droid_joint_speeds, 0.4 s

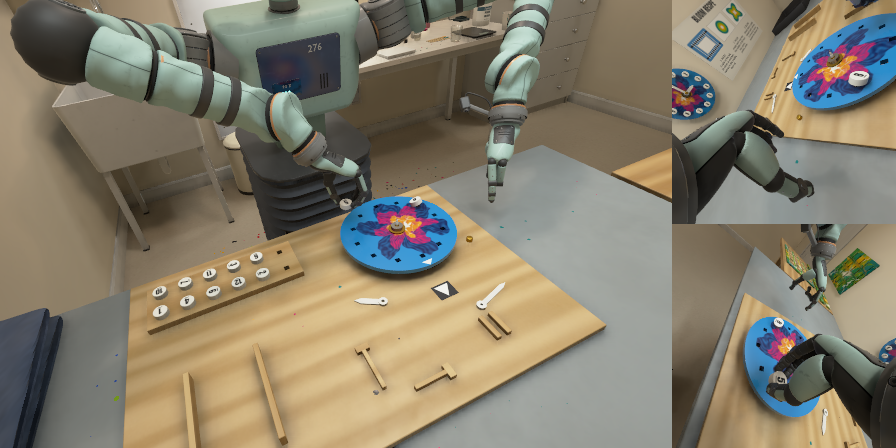R joints 114 55 -111 133 57 -39 77, 385 -32 86, -1 -1 -100, 51 86 -1, 16, tips 13 25 104, 18 52 105, 3 54 105. L joints 104 86 -112 121 79 -28 35, 480 237 78, 0 0 -100, -77 64 0, 48, tips 13 2 103, 12 -80 105, 5 -37 62. Torso joints 196. Base. Camera 915 -239 480, -74 25 -62, 40 91 -10

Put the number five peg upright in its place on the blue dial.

[-0.21, -0.27, 0.09, -0.16, -0.16, -0.16, 0.19, 0.99, -0.002, -0.005, 0.003, -0.001, 0.002, 0.001, 0.002, 0.001, 0.001, -0.01, -0.01, 0.00, -0.01, -0.01, 0.01, 0.00, 0.41, 0.000, 0.000, 0.000, 0.000, 0.000, 0.000, 0.000, 0.000, 0.000, 0.004, 0.000, 0.000, 0.000]
